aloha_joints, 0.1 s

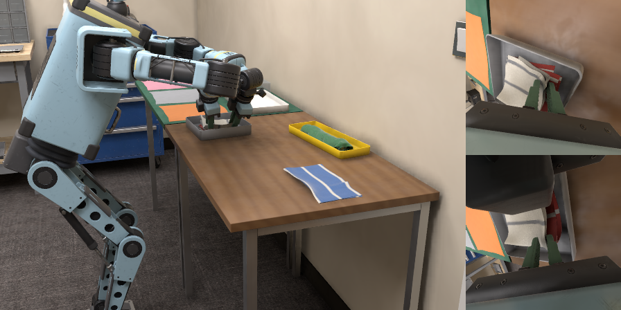R joints 111 36 -101 121 -110 53 -91, 416 -27 831, 11 46 -88, 5 -89 -46, 16. L joints 110 -15 -102 48 -93 105 68, 508 -22 817, -16 44 -88, 5 -89 -46, 16. Torso joints 387. Base. Camera -60 -1853 1381, 28 90 -34, 95 -30 -1
[1.924, -0.255, -1.776, 0.831, -1.621, 1.840, 1.183, 0.14, 1.933, 0.624, -1.761, 2.120, -1.917, 0.922, -1.589, 0.14, 0.387, 0.000, 0.000, 0.000]

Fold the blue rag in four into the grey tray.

[1.927, -0.250, -1.774, 0.842, -1.619, 1.842, 1.188, 0.14, 1.934, 0.622, -1.759, 2.119, -1.915, 0.923, -1.587, 0.14, 0.387, 0.000, 0.000, 0.000]
